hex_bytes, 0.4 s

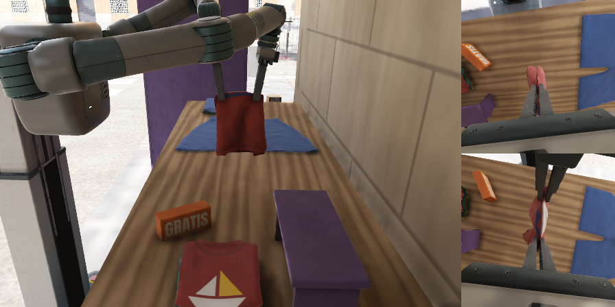R 90 280 1182, -16 99 0, 1 0 100, 7. L -29 279 1180, 14 99 0, 1 0 100, 7. Base. Camera 593, 0 38 92, 100 -1 0

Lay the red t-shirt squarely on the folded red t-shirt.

8047F3800800800800F157FD7FC801800800800F1169E22B7FD
